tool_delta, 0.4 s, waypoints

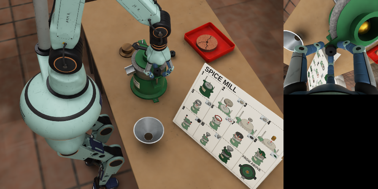R 65 1074 874, 0 100 0, 75 0 66, 41, tips 0 -28 146, 25 14 146, -25 14 146. Base. Camera 1275, 0 82 58, 100 0 0

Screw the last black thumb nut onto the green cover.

R500503463500500498505t500498500i502502500m498501500 B500500500
